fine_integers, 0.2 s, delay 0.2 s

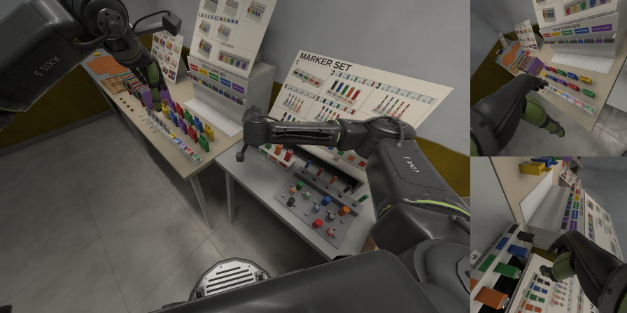R 568 -227 140, 40 -74 -54, 89 46 2, 15, tips 15 26 124, 15 67 125, 6 43 74, -10 40 66, -22 39 59. L 555 100 300, 0 0 -100, -100 0 0, 96, tips 15 12 123, 21 -106 124, 4 -106 125, -13 -107 122, -28 -104 102. Base. Camera 100 -16 523, 64 -14 -76, -21 -98 0
56802,-22651,13955,11552,18759,-6031,1450,1473,2564,12446,1524,6707,12536,644,4323,7387,-1009,3998,6560,-2161,3924,5923,55504,9969,30020,22201,-22205,-28,9600,1506,1197,12309,2112,-10564,12424,395,-10617,12530,-1256,-10691,12154,-2814,-10439,10221,0,0,0

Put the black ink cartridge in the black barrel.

47328,-28769,16499,12977,21513,-4565,988,1478,2994,12393,1527,6304,12519,641,4345,7333,-1010,3996,6570,-2078,3929,5946,55480,9846,30040,22204,-22204,-31,9600,1505,1197,12309,2112,-10564,12424,395,-10617,12530,-1257,-10691,12154,-2814,-10438,10221,-2,0,-2
